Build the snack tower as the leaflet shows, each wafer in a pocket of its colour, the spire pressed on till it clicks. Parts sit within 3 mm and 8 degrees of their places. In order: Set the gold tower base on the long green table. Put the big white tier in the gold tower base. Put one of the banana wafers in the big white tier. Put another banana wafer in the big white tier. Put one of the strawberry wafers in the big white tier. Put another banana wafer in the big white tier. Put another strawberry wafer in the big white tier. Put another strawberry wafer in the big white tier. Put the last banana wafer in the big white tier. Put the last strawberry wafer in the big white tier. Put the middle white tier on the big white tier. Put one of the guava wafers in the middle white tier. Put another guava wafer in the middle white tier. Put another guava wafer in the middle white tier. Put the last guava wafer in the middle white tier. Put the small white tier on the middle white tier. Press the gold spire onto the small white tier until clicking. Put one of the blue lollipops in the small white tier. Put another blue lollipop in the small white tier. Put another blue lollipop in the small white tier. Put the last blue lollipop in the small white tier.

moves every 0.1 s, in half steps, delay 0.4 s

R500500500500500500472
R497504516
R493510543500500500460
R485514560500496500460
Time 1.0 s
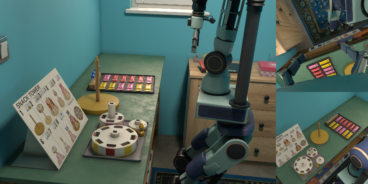C522 R577608688500600500475500403138e601510609

R475516562500492500460
R455512536500484500460
R428506501503474500460
R413498471503470500463
R410496458502470501500
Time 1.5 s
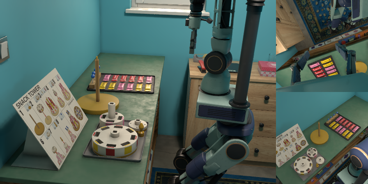C522 R574611699500600499478499402092e585510619

R416496455500470500500
R415494452500470500500
R414494451499470502500
R414494451499468502500
R417494453499468502500
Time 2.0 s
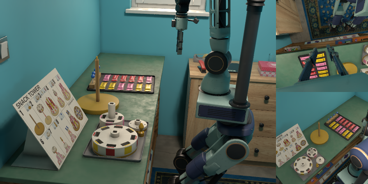C522 R552611693501600500505500400041e583510618

R414492454499468502500
R414494456499468502500
R411494457499468502500
R411492457499468502500
R413492458500468503500
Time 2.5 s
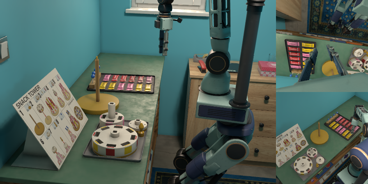C522 R528609680501600500534500406041e580510616

R411492461500468503500
R409492463500468500500
R410494466500468500500
R408494467499468502500
R409492470499468502500
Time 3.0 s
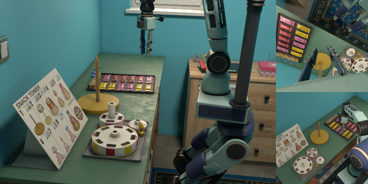C522 R504607669500600500561500421041e569512616

R407492471500470503500
R407492471500470503500
R408492474499470502500
R406492476499470502500e431540503
R407492479500472503500
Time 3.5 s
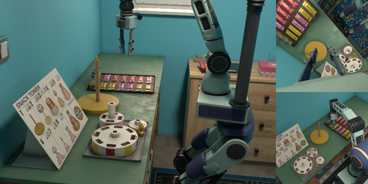C522 R478605660501600500582499443041e552518617

R410492478500472503500
R421494483502474501500
R446496490500480500500
R477498497499492502500
hold
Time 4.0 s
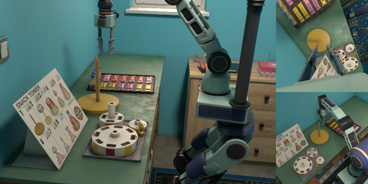C522 R452602653501600500595499469041e533530619

R503498500500500503500
hold
R500500500500500500492
R500516503
R502540507
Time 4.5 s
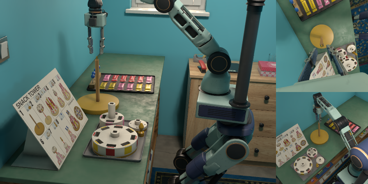C522 R445602652500600500597500478041e527535621

R502554507
R500554503
R500548500
R501542498
R501530498
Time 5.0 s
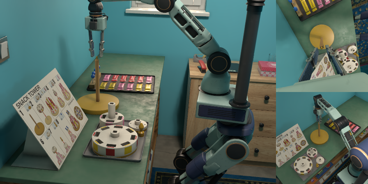C522 R446609653500600500597500478033e527535621

R500514500
hold
R500500500502500501468
hold
R500498500500500500500
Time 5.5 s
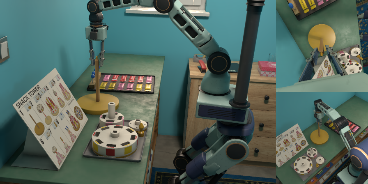C522 R446619653500600500597500478033e526536621

hold
hold
hold
hold
hold
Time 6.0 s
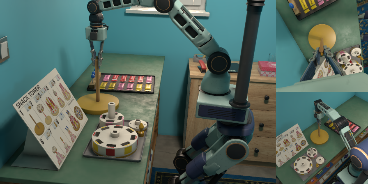C522 R446619653500600500597500478016e527536620

R504470501
R512442502
R532428505
R555434508
R574450511
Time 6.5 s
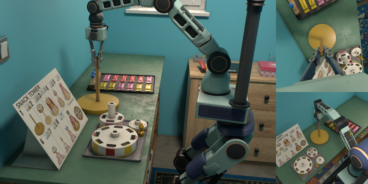C522 R446618653501600500597500478016e527535620

R581468511
R584484514e563460486
R584490514
R582498513
R581504514
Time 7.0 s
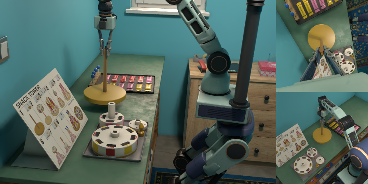C522 R461604655499600500597501478016e541524619

R580514513
R575524512
R552536509
R527542504
R510528500
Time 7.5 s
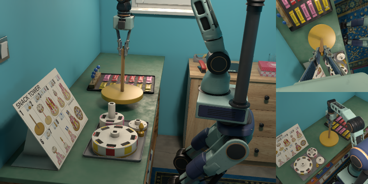C522 R484607659499600500597501478016e559515617

hold
hold
hold
R500504500
R500512500
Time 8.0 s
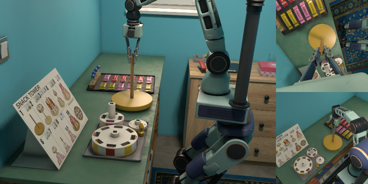C522 R491616660500600500597500478016e561514617

R501512498
R501506498
R500504500
hold
hold
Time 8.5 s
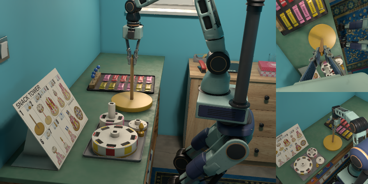C522 R491618660500600500597500478016e560514617

R500504500500500500528
R500498497
R495484478
R490470456500500500532
R487462436497500500500
R488462423493498499500
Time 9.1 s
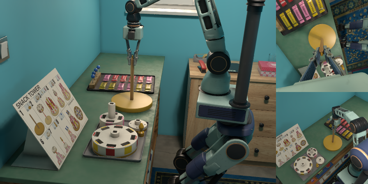C522 R491618660499600500597501478021e561514617

R484482399487498503500
R478506377481498505500
R479526367476496504500
R480538368476496504500
R482548370473496504500
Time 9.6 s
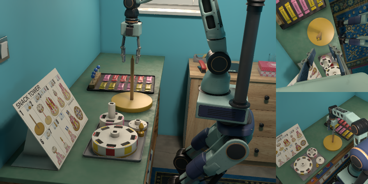C522 R488610644499600497598501478058e566512613

R482550375473496504500
R482554375472496506500
R485558375472496506500
R484562377472496506500e450518485
R483562381473496504500
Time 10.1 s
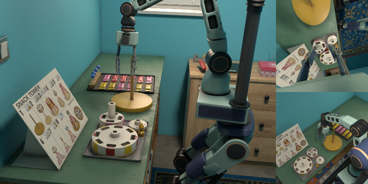C522 R483619608495597476598500481058e563513610

R484566379473496504500
R485564385475496506500
R486558399478498505500
R489548419482498503500
R492528455487500503500
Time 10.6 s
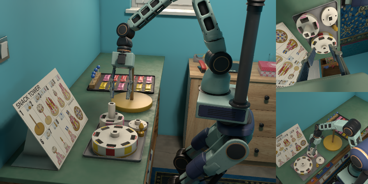C522 R478635574494588452599499486058e548519607

hold
hold
R499500502
hold
hold
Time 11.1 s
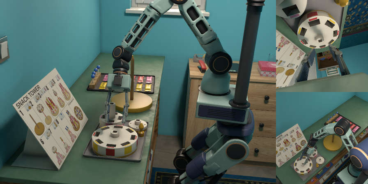C522 R475648553493579439599500488058e537526607

R498532499
R498562496
R498562493
R499544494
R501524498
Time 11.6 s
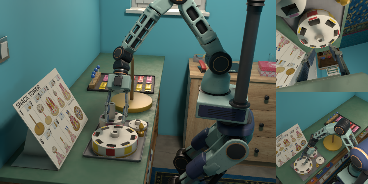C522 R475650553492579439599500488058e535527608

hold
hold
R500500500500500500469
hold
hold
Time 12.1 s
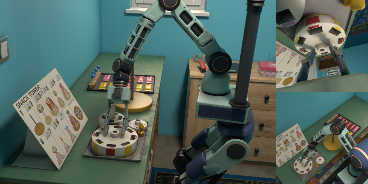C522 R475660552492579439599500488058e528533609

hold
hold
hold
hold
hold
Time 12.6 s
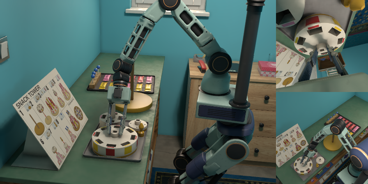C522 R475660552492579439599500488036e528533609

R498470499
R500440500e539466483
R502416504
R501408514
R504396537
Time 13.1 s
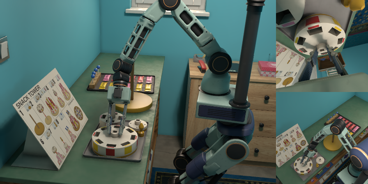C522 R475659552492579439599500488036e530532609

R509384556
R509384572499502502500
R510386580
R513392585500502500500
R514396588500504500500
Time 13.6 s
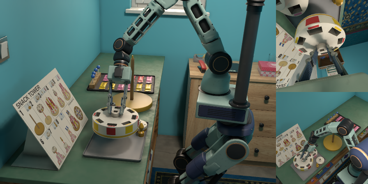C522 R476632559492579439599500487036e548519608

R513398593
R513404598498502499500
R514412604498502499500
R516416611499504502500
R517424616
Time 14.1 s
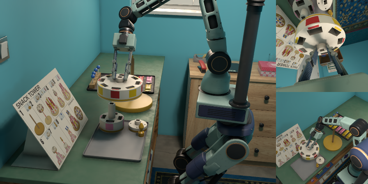C522 R480603582490579440599501485036e566512612

R518436620500502500500
R518450625500504500500
R518462630
R520478634499504502500
R519496636
